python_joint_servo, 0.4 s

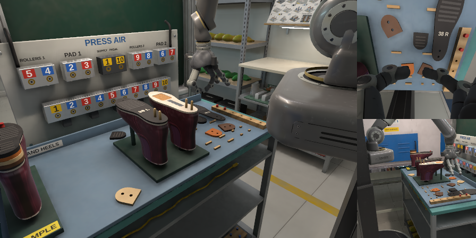R joints 17 40 -23 105 9 45 46, 495 -311 169, -2 -2 -100, -33 -94 3, 22, tips 0 -24 158, 30 124 157, 0 21 160, -30 125 156. Torso joints 850. Base. Camera 108 547 479, 47 -78 -42, -86 -51 -2
arm.servo_j([0.292, 0.699, -0.397, 1.841, 0.158, 0.786, 0.811])
arm.gripper.move(0.022)
arm.move_thumb(0.000, -0.024, 0.158)
arm.move_index(0.030, 0.124, 0.157)
arm.move_middle(0.000, 0.021, 0.160)
arm.move_ring(-0.030, 0.125, 0.156)
torso.move(0.850)
base.move(0.000, 0.000, 0.000)

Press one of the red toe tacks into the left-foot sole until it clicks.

arm.servo_j([0.460, 0.866, -0.372, 1.635, 0.173, 0.809, 0.691])
arm.move_middle(0.000, 0.022, 0.160)
arm.move_ring(-0.030, 0.125, 0.157)
